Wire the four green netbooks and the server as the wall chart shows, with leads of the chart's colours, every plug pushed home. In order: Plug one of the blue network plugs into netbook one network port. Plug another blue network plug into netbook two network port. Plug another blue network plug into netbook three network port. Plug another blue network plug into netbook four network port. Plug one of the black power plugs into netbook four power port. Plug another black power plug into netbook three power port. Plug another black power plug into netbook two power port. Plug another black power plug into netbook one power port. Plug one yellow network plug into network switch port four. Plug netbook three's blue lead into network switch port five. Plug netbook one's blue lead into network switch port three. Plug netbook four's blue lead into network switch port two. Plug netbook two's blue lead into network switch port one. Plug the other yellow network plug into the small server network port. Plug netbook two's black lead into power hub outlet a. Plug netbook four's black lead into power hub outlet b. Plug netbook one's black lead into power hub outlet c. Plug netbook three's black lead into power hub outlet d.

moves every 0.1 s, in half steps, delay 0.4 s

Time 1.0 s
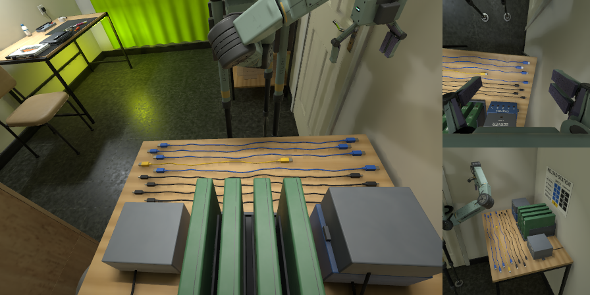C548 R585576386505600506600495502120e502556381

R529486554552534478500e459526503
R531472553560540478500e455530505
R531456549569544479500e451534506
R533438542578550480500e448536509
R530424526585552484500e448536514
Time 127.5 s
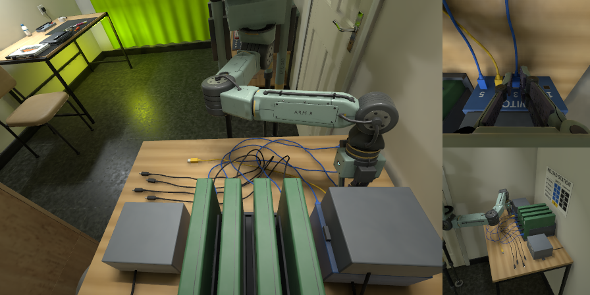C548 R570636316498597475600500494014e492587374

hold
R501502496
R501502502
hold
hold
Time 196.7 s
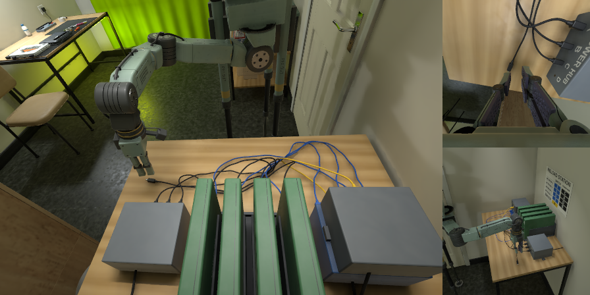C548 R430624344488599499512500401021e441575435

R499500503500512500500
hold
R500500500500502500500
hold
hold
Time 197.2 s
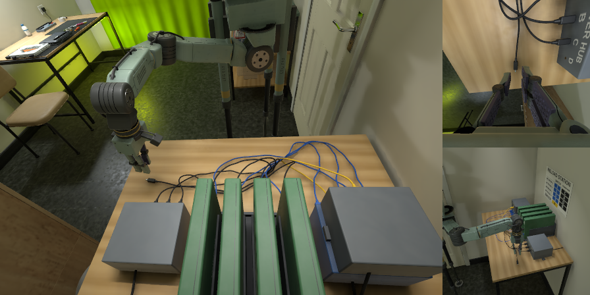C548 R428624347488599502480500402021e442575435

R500516500
R498534501
R499556503
R499566503e492524503
R498566501
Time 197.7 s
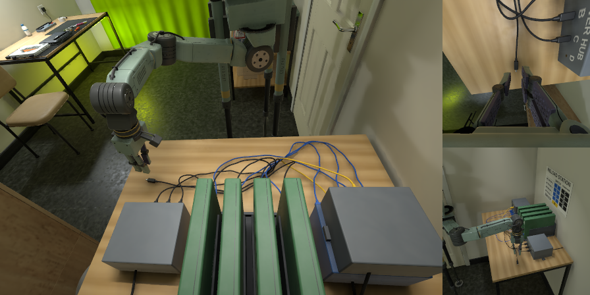C548 R428624347488599503477500403021e442575435

R500560500
R500544500
R500530500
R500516500
R500510500
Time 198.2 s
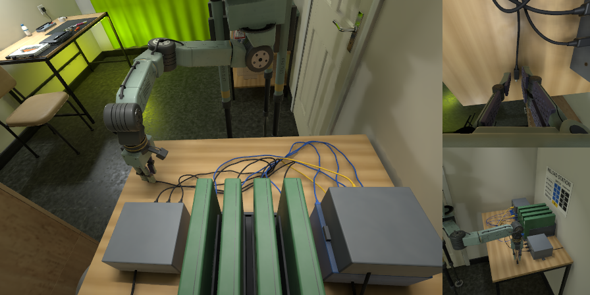C548 R428639347488599503477500403021e440581435

hold
R500502500
hold
hold
R500500500500500500479
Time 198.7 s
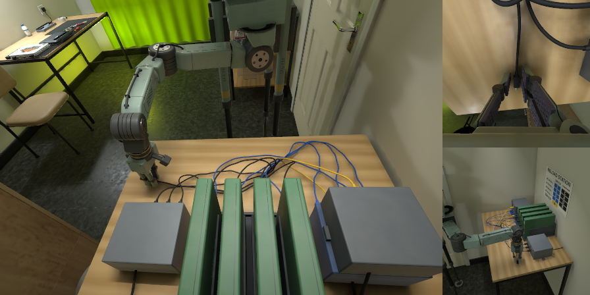C548 R428645347488599503477500403021e439585436

hold
hold
hold
hold
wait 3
R502492499
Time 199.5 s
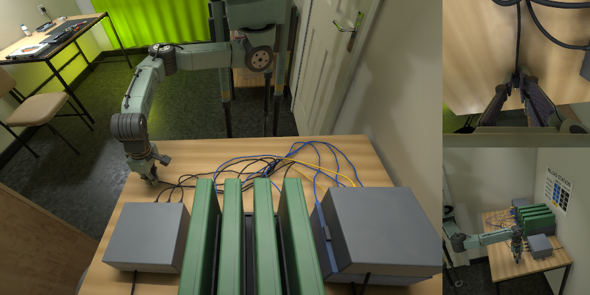C548 R427645347488599503477500403012e439585436

R502478499
R503466497500490500500
R502462493502474499500e505480496
R501470491502460499500e504484499
R501482489500452500500e501492504
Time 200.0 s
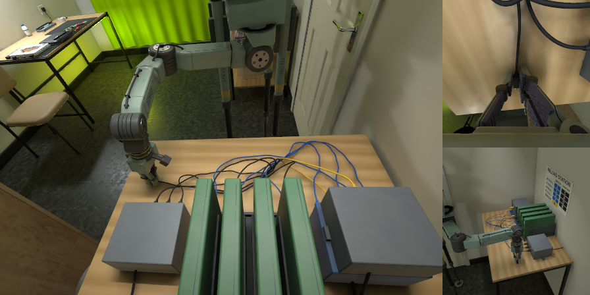C548 R428645347488599503477500403012e439585436

R500492487500448500500e499502504
R500496487500448500500e499506503
R500498487500448500500e499506503
R501498489500448500500e499504503
R501496489500448500500e499504503
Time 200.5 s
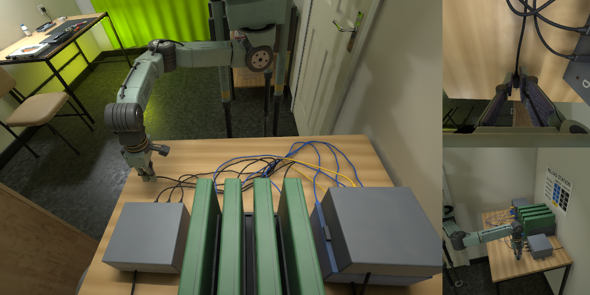C548 R428637345488599500502500400012e440581436

R500496487500448500500e499506498
R500498487500448500500e499508498
R500498487500448500500e499508498
R502500489500448500500e499508498
R502500489500448500500e499510498
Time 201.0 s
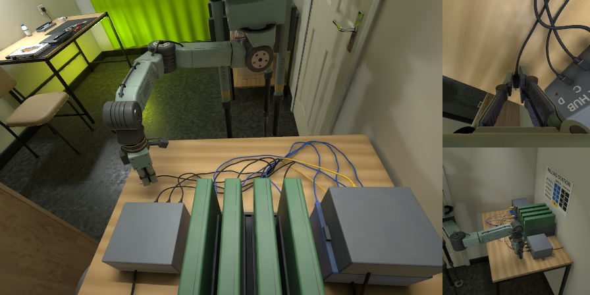C548 R428636342489599495548501412012e439582436

R502502489500448500500e500508494
R500500487500448500500e501510496
R500500487500450500500e501508491
R500500487500452500500e502508493
R501502483500458500500e504506486
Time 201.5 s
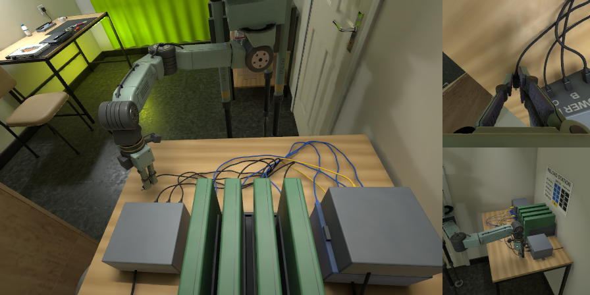C548 R428636339493599490583501444012e439585435

R501504478500468500500
R501502477500480500500
R499502479498490501500
R498502482
R498502488
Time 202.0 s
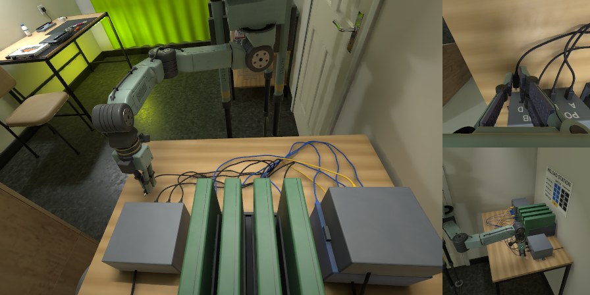C548 R429636336498599488599500484012e440587432

R499502492
hold
hold
hold
R499498498
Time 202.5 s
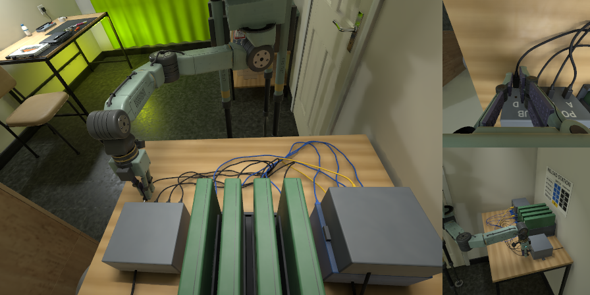C548 R428637331499599488600500494012e441588427

R500498494
R501498489
R500500487
R500500487
R500500487
R501500489
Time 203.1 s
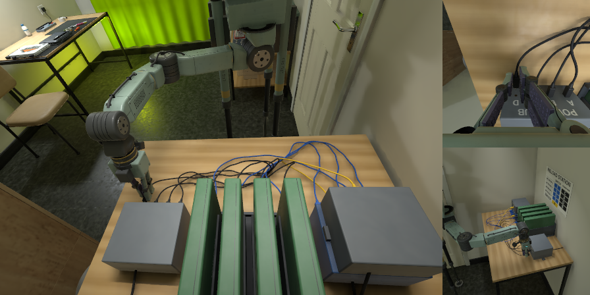C548 R428637329499599487600500494012e441588426

R499500490
R499500490
R499500490
R499500492
R501500489
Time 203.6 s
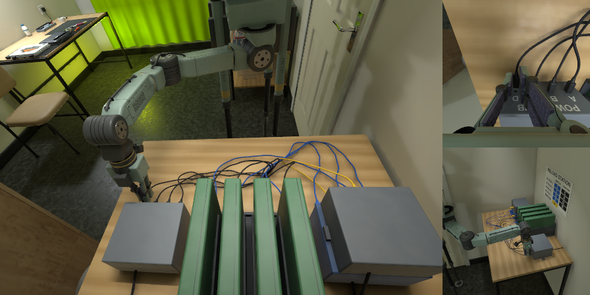C548 R428637326499599488600500494012e443588423

R500500487
R499500485
R499500484
R500500481
hold
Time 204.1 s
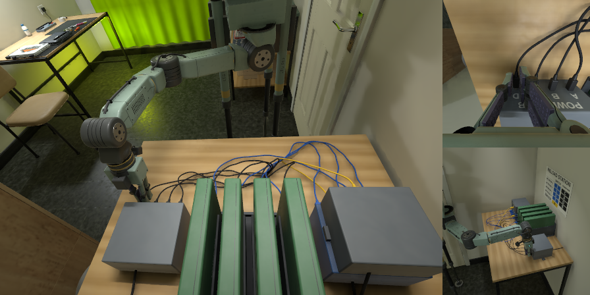C548 R428637324499599488600500494012e444588420

R500500487
hold
hold
R501500496
R501500504e492496515
Re495492510
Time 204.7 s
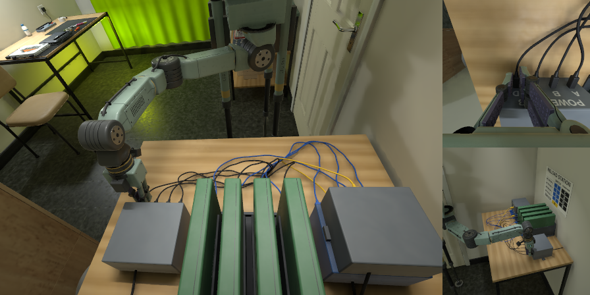C548 R428637323499599489600500494012e445588417

R501500504
hold
hold
R500500500500500500500
hold
